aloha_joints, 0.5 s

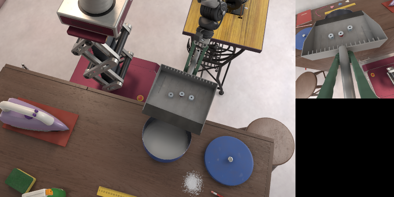R joints 9 45 8 108 -67 54 -32, 521 -201 136, -7 -68 -73, -100 10 0, 17. Torso joints 298. Camera 490 -718 1038, -11 36 -92, 96 29 0
[0.149, 0.794, 0.133, 1.888, -1.174, 0.942, -0.559, 0.18, 0.298]

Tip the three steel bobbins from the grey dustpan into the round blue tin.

[0.469, 0.624, 0.337, 1.856, -0.884, 0.853, -1.001, 0.00, 0.299]
